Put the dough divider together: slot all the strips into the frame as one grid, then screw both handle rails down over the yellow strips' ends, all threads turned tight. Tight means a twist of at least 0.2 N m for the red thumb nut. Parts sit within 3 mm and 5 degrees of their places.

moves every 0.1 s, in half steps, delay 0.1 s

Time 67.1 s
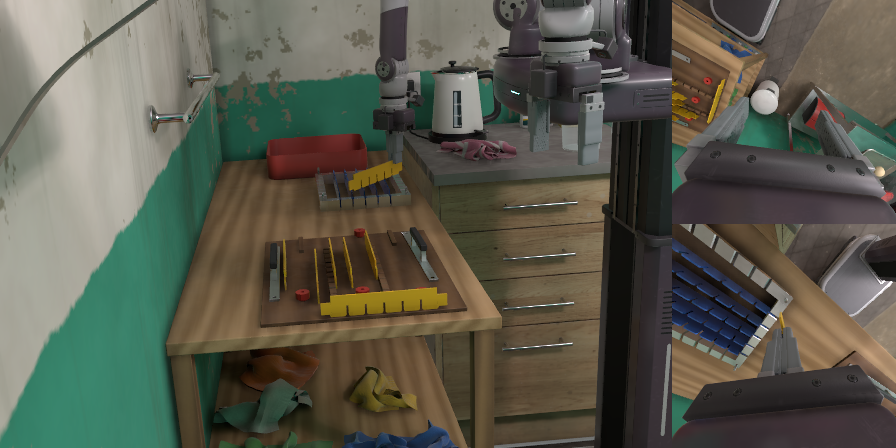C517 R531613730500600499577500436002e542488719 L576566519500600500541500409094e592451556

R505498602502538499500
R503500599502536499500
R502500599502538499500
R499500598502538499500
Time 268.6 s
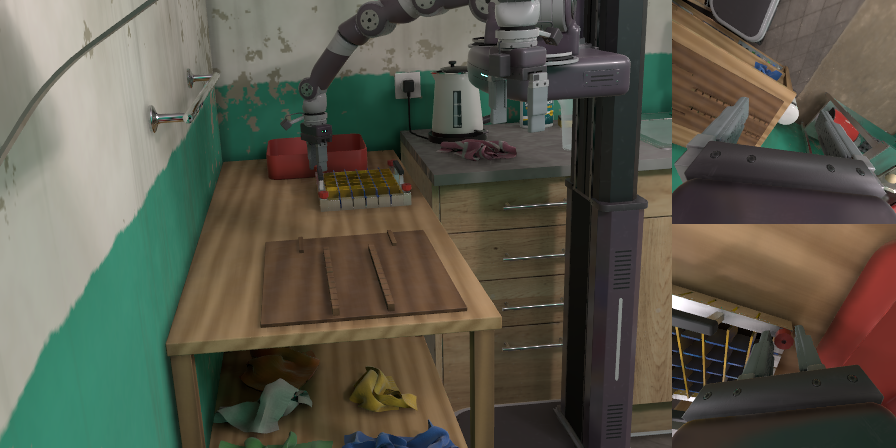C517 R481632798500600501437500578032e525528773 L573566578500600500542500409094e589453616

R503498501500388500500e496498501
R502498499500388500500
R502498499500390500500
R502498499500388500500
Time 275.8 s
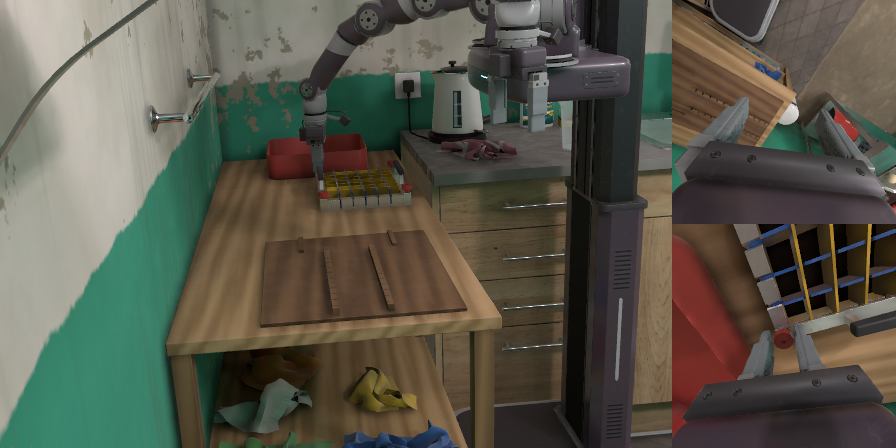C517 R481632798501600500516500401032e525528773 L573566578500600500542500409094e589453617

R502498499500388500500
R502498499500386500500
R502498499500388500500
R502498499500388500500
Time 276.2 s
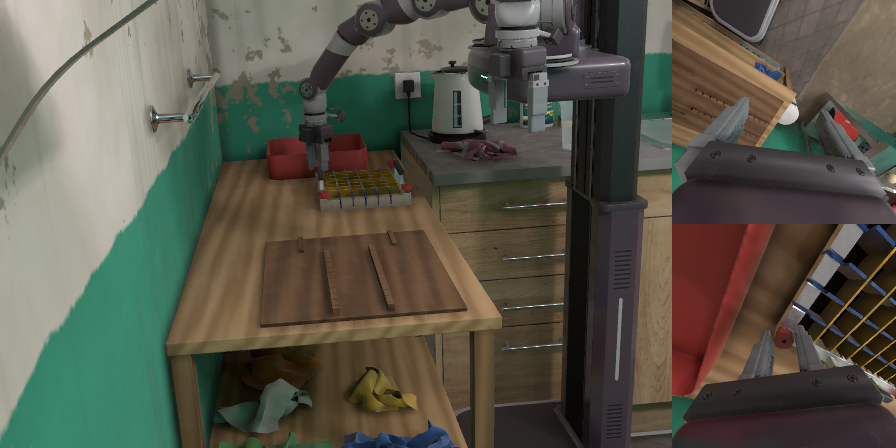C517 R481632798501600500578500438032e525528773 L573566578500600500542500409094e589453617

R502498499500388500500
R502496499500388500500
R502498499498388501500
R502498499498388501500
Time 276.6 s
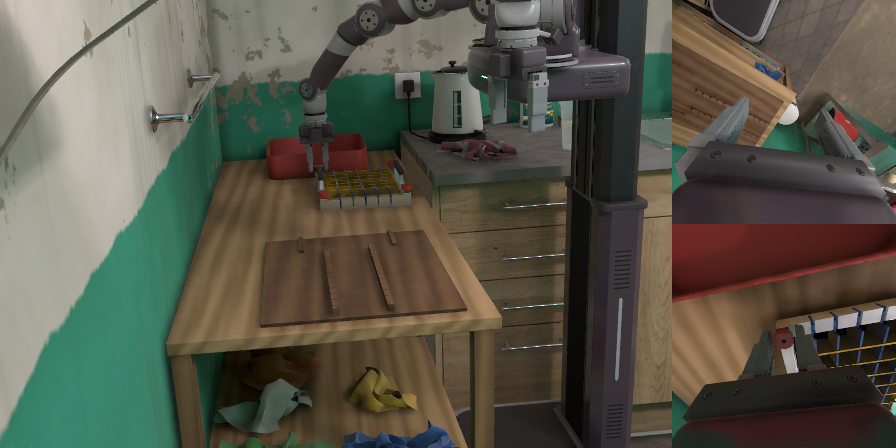C517 R481632798501600501597499526032e525528773 L573566578500600500542500409094e589453617

R502498499501404502480
R502498499501482502500
R502498499500564500500
R502498499500604500500
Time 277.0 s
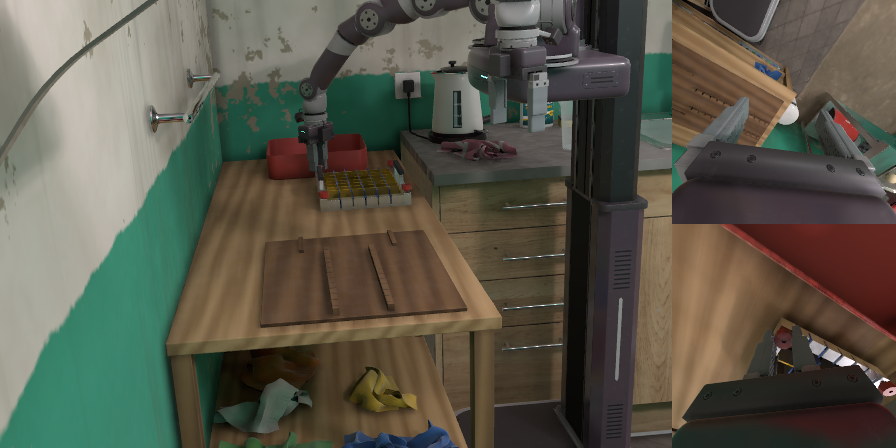C517 R481632798501600500580499559024e525528773 L573566578500600500541500409094e589453617

R502498499500614500500
R502498499500614500500
R502498499500612500500
R502498499500614500500
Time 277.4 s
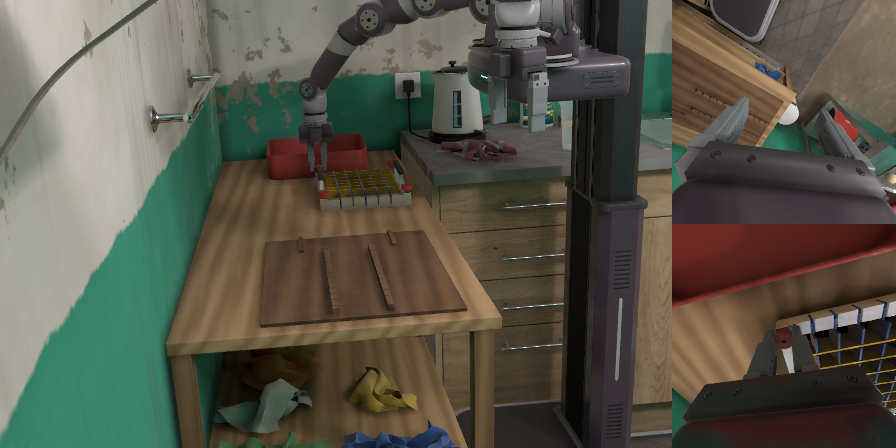C517 R481632798501600500598500481024e525528773 L573566578500600500541500409094e589453617

R502498499500612500500
R502498499500610500500
R502498499500612500500
R502498499500612500500
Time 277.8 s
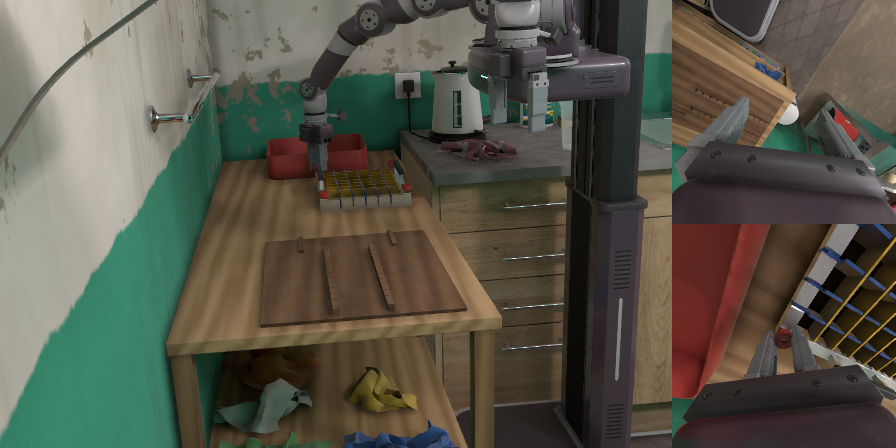C517 R481632798501600500560500420024e525528773 L573566578500600500542500409094e589453617

R502498499500612500500
R502498499500610500500
R502498499500612500500
R502498499500614500500
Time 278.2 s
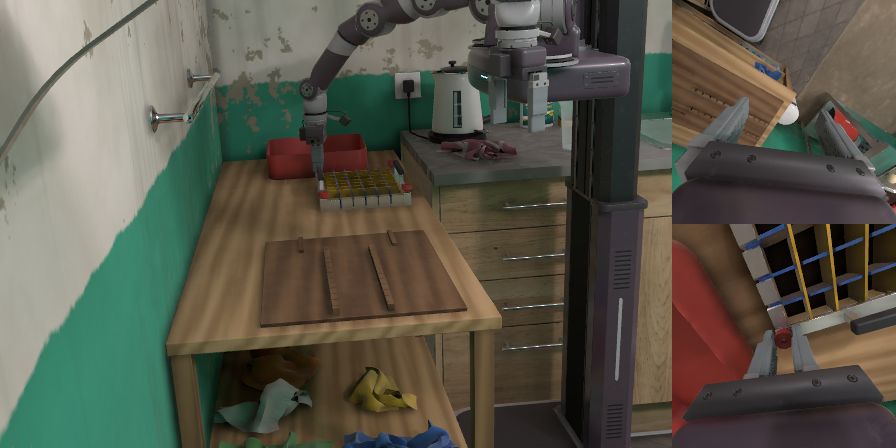C517 R481632798501600501471501404024e525528773 L573566578500600500542500409094e589453617

R502498499500612500500
R502498499500612500500
R502498499500614500500
R502498499500612500500
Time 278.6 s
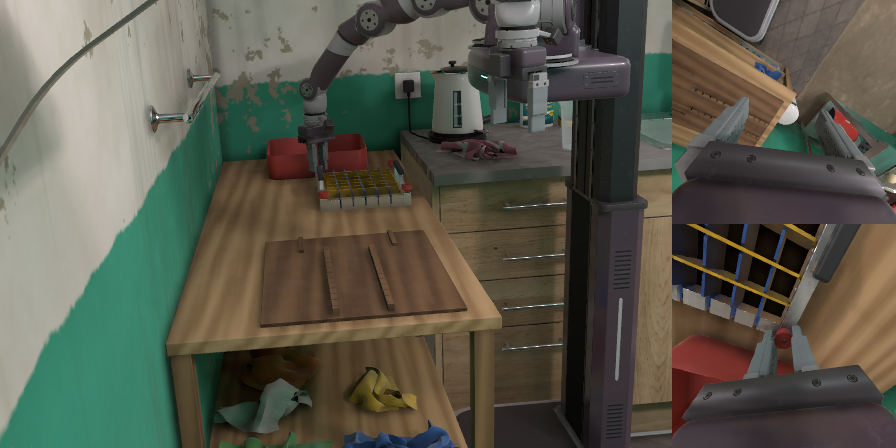C517 R481632798501600501409501458024e525528773 L573566578500600500542500409094e589453617

R502498499500610500500
R502498499500612500500
R502498499500612500500
R502498499500614500500
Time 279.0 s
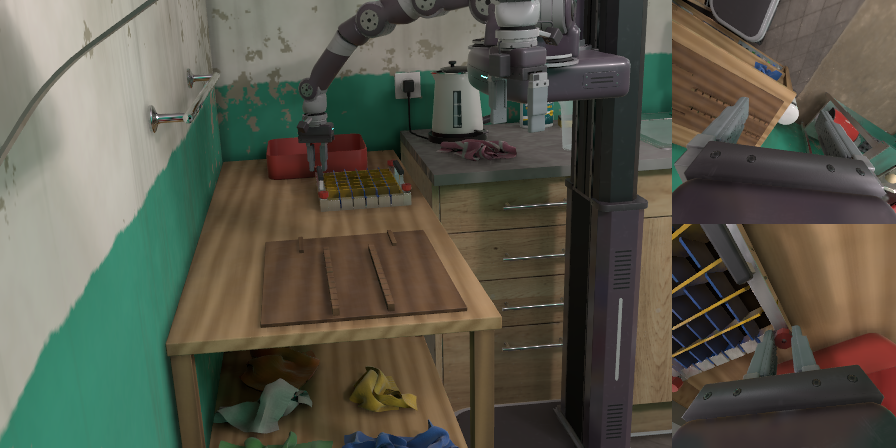C517 R481632798501600500408500539024e525528773 L573566578500600500542500409094e589453617

R502498499500612500500
R502498499500612500500
R502498499500612500500
R502498499500614500500
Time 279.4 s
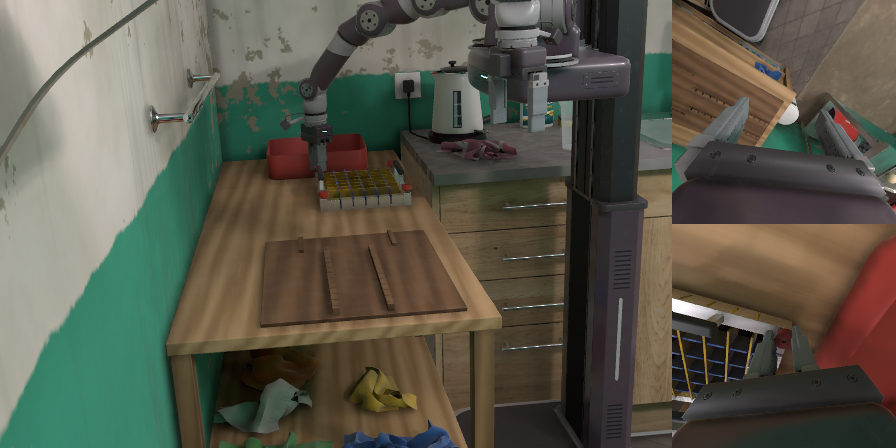C517 R481632798501600500467500594024e525528773 L573566578500600500542500409094e589453617

R502498499500606500500
R502498499500566500500
R502498499500524500500
hold
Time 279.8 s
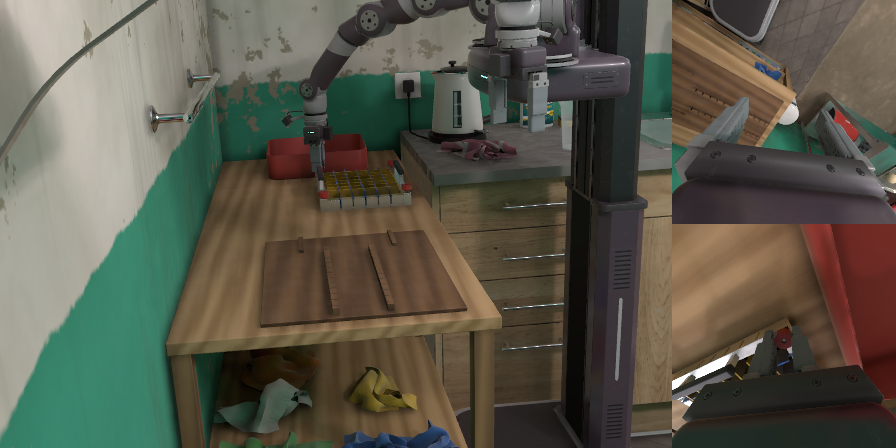C517 R481632798501600500527499596024e525529773 L573566578500600500542500409094e589453617

hold
R502498499500452500510
R502498499500406500508
R502498499500390500500
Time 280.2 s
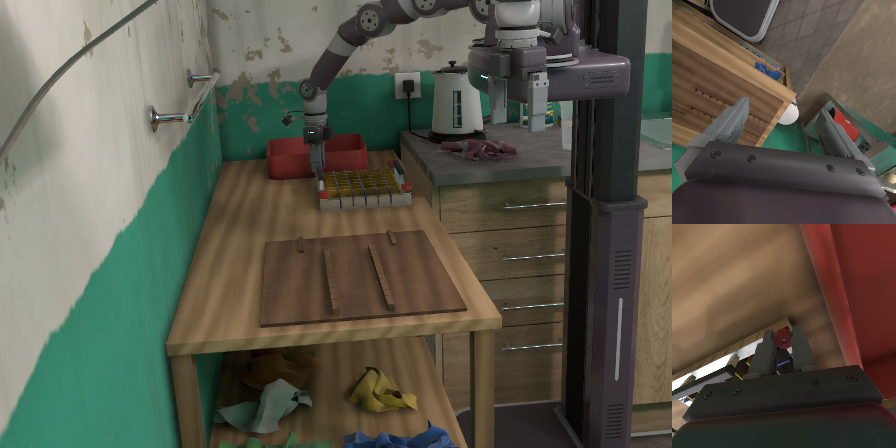C517 R481632798501600500514500599034e525529773 L573566578500600500541500409094e589453617

R502498499500388500500
R502498499500386500500
R502498499500386500500
R503498501500386500500
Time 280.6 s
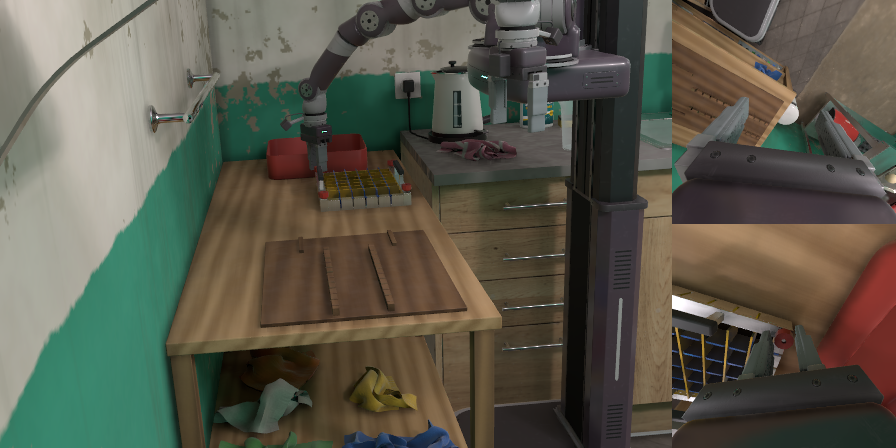C517 R481633798501600501437500578032e525529773 L573566578500600500542500409094e589453617

R503498501498388501500
R502498499498388501500
R502498499500388500500
R502498499500388500500
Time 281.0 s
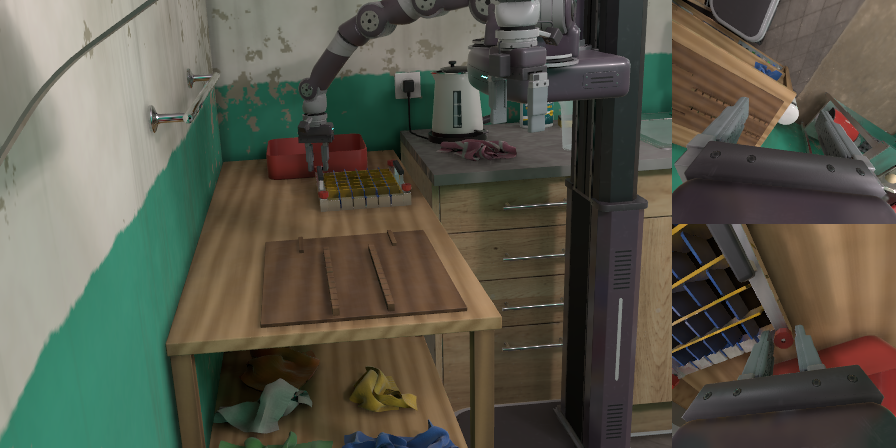C517 R481633798501600500400501505032e525529773 L573566578500600500542500409094e589453617

R502498499500388500500
R502498499500388500500
R502498499500388500500
R502498499500386500500
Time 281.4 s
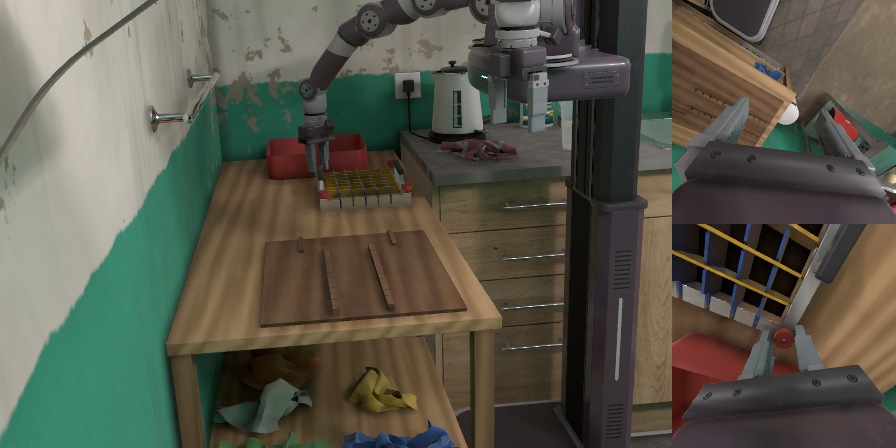C517 R481633798501600500437501422032e525529773 L573566578500600500542500409094e589453617

R502498499500386500500
R502498499500388500500
R502498499500388500500
R502498499500388500500
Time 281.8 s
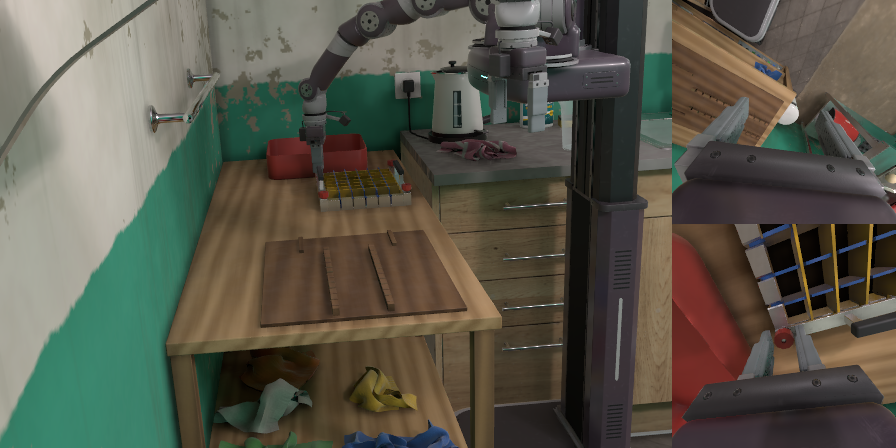C517 R481633798501600501506500400032e525529773 L573566578500600500542500409094e589453617

R502496499500388500500
R503496501500388500500
R503498501498388501500
R502498499498388501500
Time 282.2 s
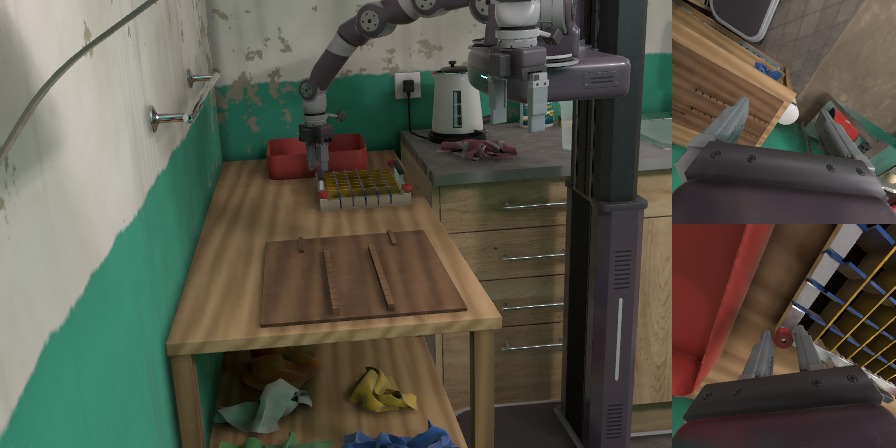C517 R481632798501600501584499445032e525529773 L573566578500600500542500409094e589453617

R502498499501386502500e494494502 Le499500498
R502498499501386502500
R502498499500386500500
R502498499500390500500
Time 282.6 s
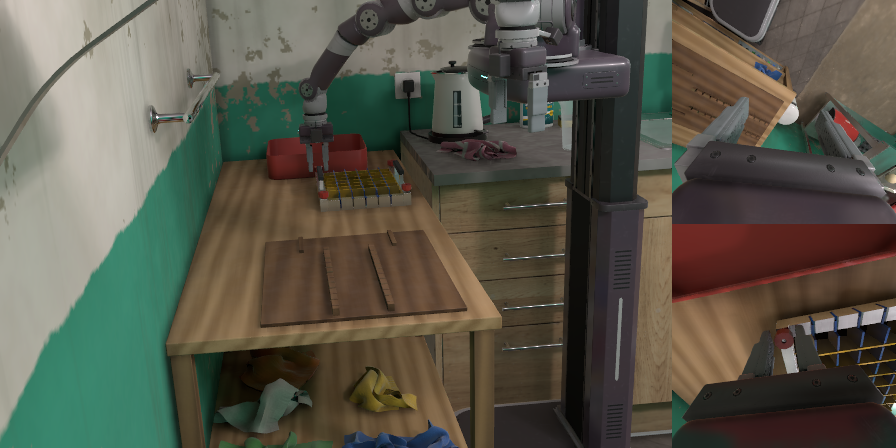C517 R481633798501600500596499526032e525528773 L573566578500600500542500409094e589453617

R502498499500404500481
R502498499500480500500
R502498499500564500500
R502498499500604500500
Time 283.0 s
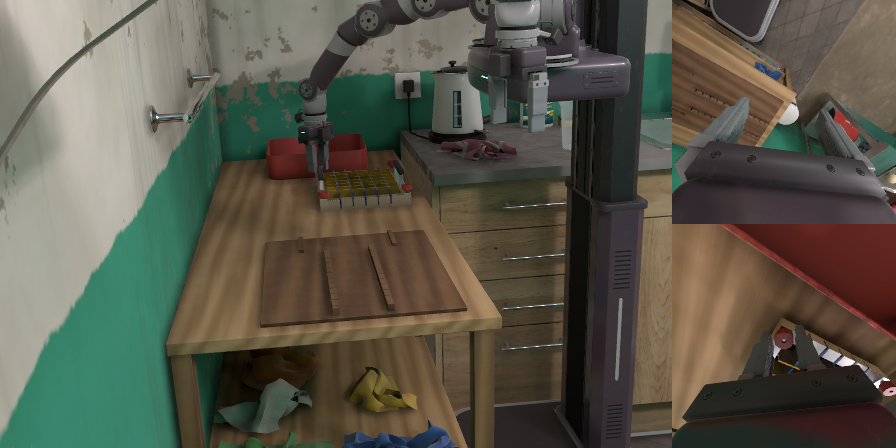C517 R481633798501600500581499559032e525528773 L573566578500600500542500409094e589453617

R502498499500612500500
R502498499500612500500
R502498499500610500500
R502498499502610499500
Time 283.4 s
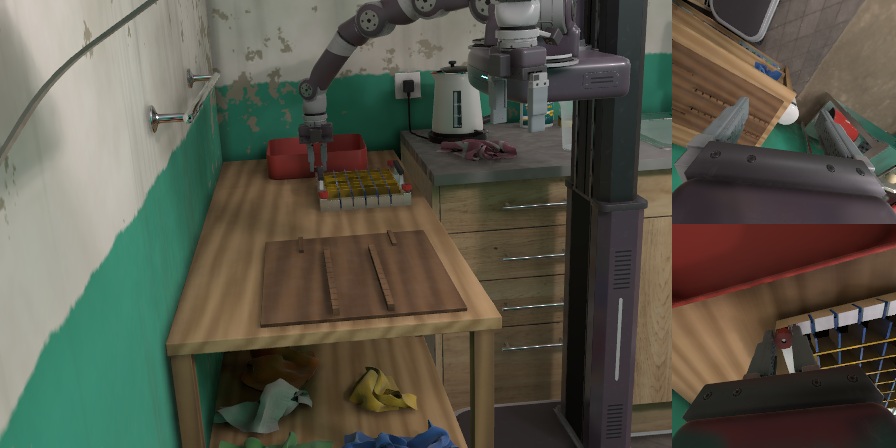C517 R481633798501600500598499480025e525528773 L573566578500600500542500409094e589453617

R502498499502612499500
R502498499500614500500
R502498499500612500500
R502498499500612500500
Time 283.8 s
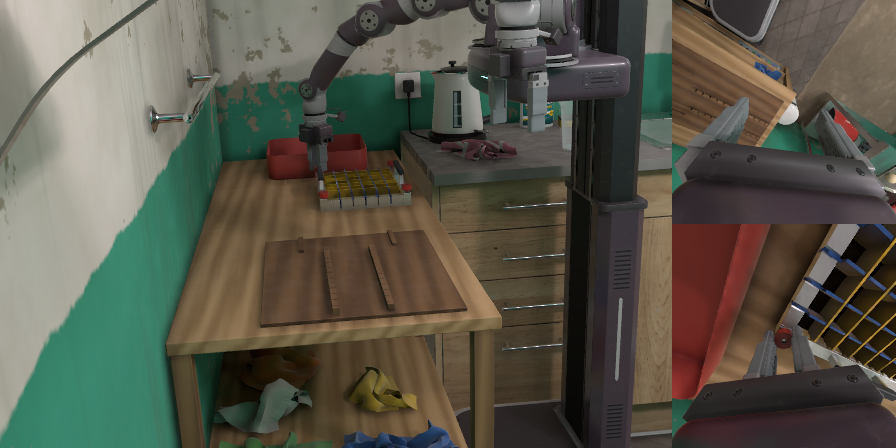C517 R481633798501600500551500414025e525529773 L573566578500600500541500409094e589453617

R502498499500612500500
R502498499500612500500
R502498499500612500500
R502498499500610500500
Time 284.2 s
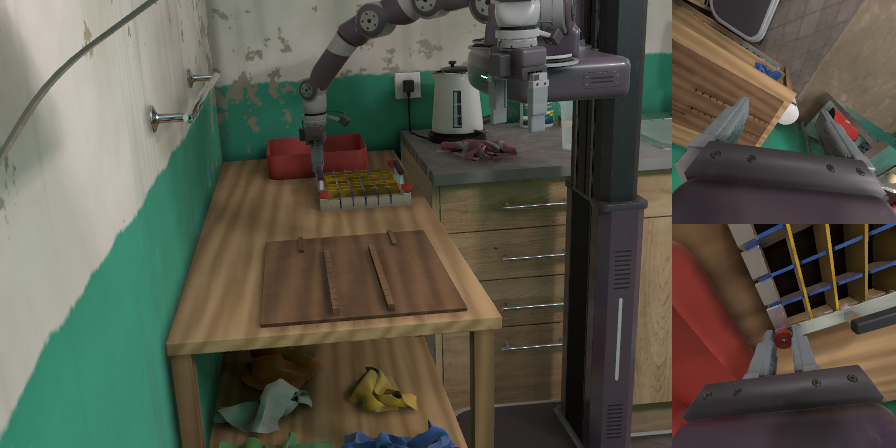C517 R481633798501600500471500404025e525529773 L573566578500600500542500409094e589453617

R502498499500614500500
R502498499502612499500
R502498499502612499500
R502498499500612500500
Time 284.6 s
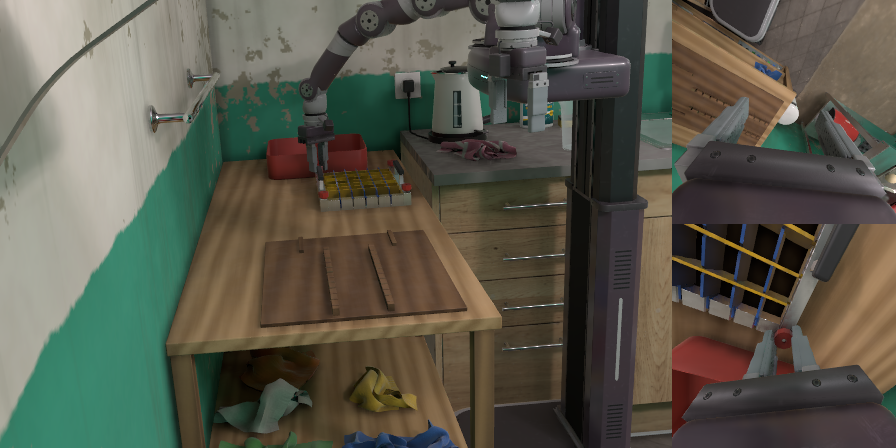C517 R481633798501600501410501457025e525529773 L573566578500600500542500409094e589453617

R502498499500614500500
R502498499500612500500
R502498499500614500500
R502498499500614500500
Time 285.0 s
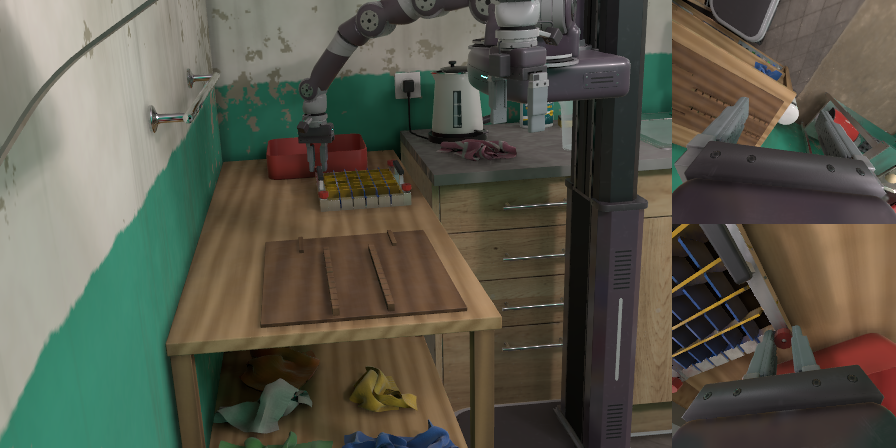C517 R481633798501600501408500539025e525529773 L573566578500600500542500409094e589453617

R502498499500612500500
R502498499500612500500
R502498499500614500500
R502498499500612500500
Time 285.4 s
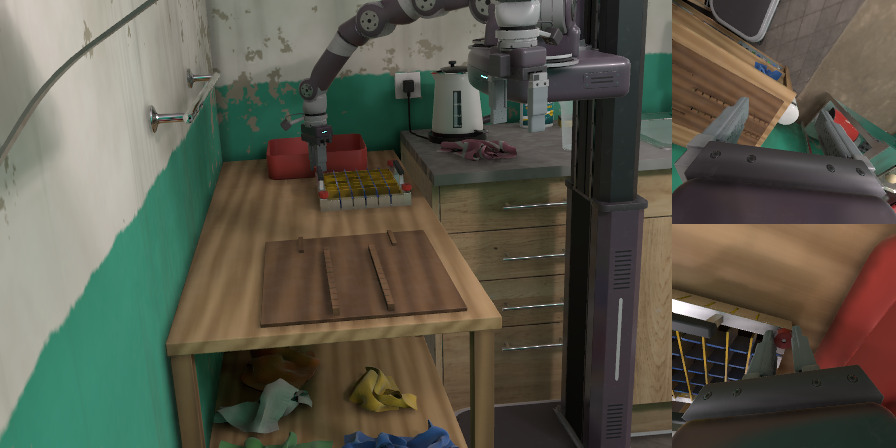C517 R481633798501600501458500591025e525529773 L573566578500600500542500409094e589453617

R502498499500604500500
R502498499500566500500
hold
R502498499500504500500
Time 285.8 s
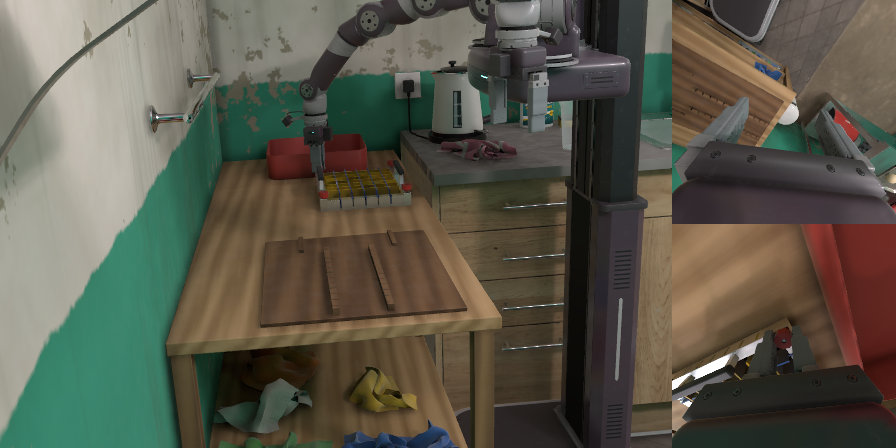C517 R481633798501600501526499597025e525529773 L573566578500600500542500409094e589453617

hold
hold
R502498499500454500510
R502498499500406500507
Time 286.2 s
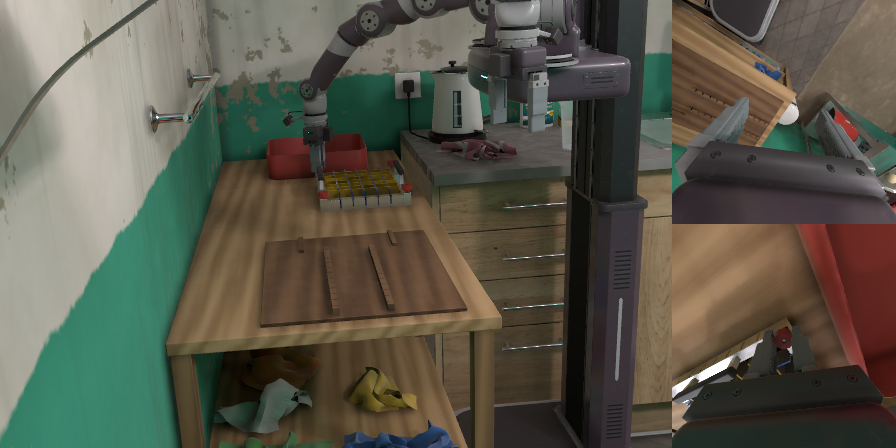C517 R481633798501600501515499599035e525529773 L573566578500600500542500409094e589453617

R502498499500388500500
R502498499500386500500
R502498499498386501500
R503498501498390501500
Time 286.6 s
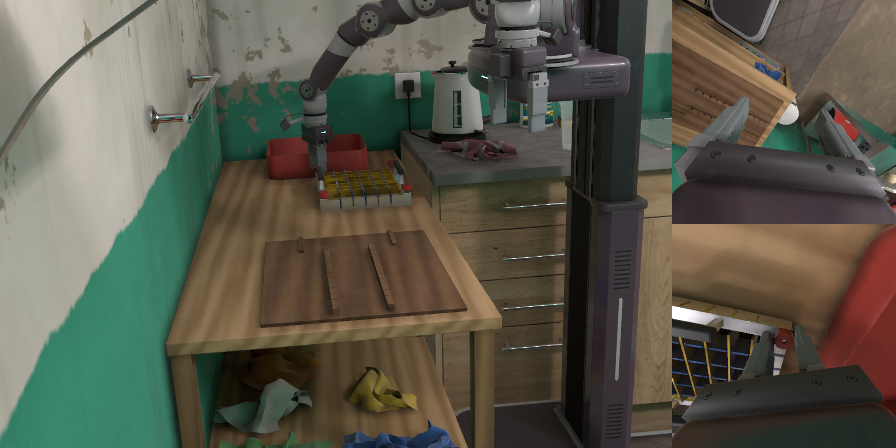C517 R481633798501600501445500584032e525529773 L573566578500600500542500409094e589453617

R503498501500388500500
R502498499500388500500
R502498499500388500500
R504498499500388500500
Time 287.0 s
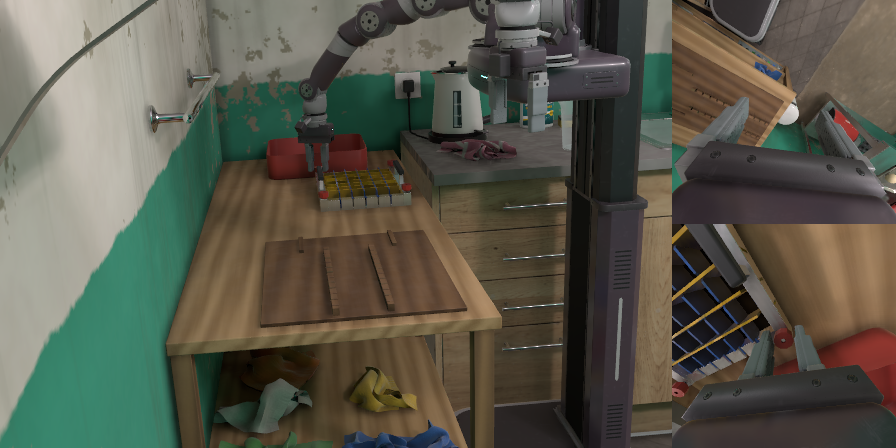C517 R481633798501600500400501505032e525529773 L573566578500600500542500409094e589453617

R502498499500388500500
R502498499500388500500
R502498499500388500500
R502498499500388500500
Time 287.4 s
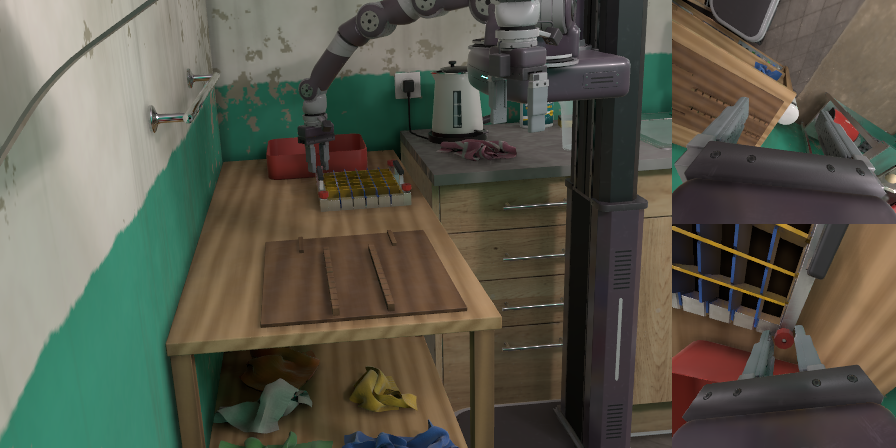C517 R481633798501600501430501429032e525529773 L573566578500600500542500409094e589453617

R502498499500388500500
R502498499500388500500
R502496499500388500500
R502496499500388500500
